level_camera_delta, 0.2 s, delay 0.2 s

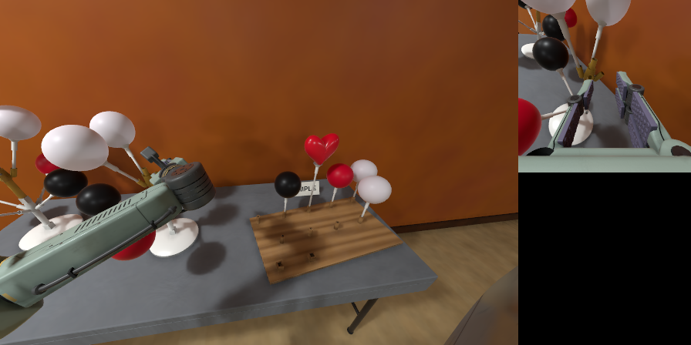R -282 260 433, -65 30 70, 59 -40 71, 34. Base. Camera 643, 0 52 85, 100 0 0

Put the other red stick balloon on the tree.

R602522524489520501500 B500500500
